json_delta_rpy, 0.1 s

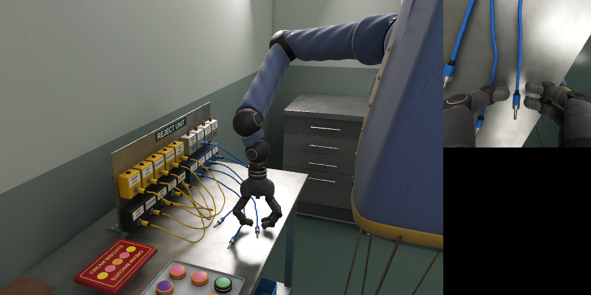R 473 -215 12, -2 3 -100, -94 -33 1, 24, tips 0 -24 158, 15 23 160, -15 23 160. Base. Camera 148 821 689, 37 -86 -35, -92 -39 -2

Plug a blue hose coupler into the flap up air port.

{"arm": {"position": {"x": 0.0, "y": 0.0, "z": -2.7}}}
